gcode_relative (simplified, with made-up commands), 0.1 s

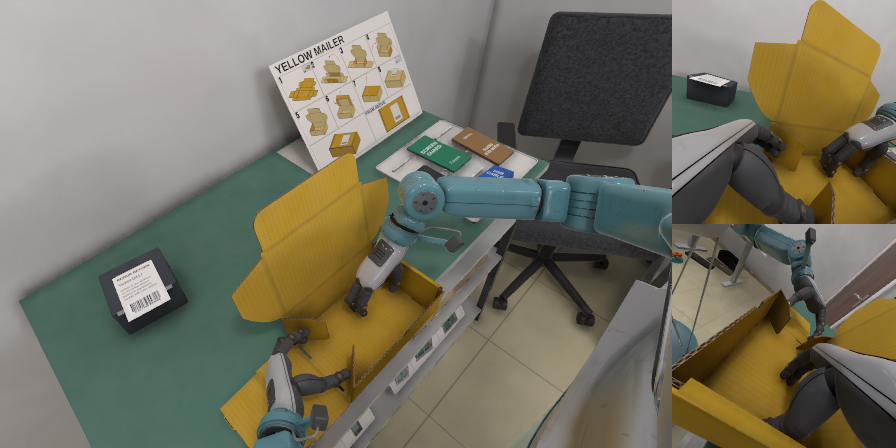R 445 -144 818, 1 -2 -100, 14 99 -2, 61, tips 15 9 124, 20 86 125, 5 84 125. L 428 15 848, 1 -87 -50, -100 0 0, 82, tips 14 2 125, 21 -96 126, 4 -95 125. Base. Camera 179 178 1471, 52 -45 -73, -71 -71 -6

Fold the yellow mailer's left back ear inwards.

T1 G91 G1 X0.0 Y0.0 Z0.0 A0.0 B0.0 C0.0 S71.7
T1 M100 (index) 1.1 -0.8 1.0
T2 G91 G1 X0.2 Y-10.3 Z0.1 A0.0 B0.0 C0.0 S92.4
T2 M100 (thumb) 0.3 2.1 -0.5
T2 M100 (index) 0.3 -2.0 -0.5
T2 M100 (middle) 0.0 -1.1 0.0
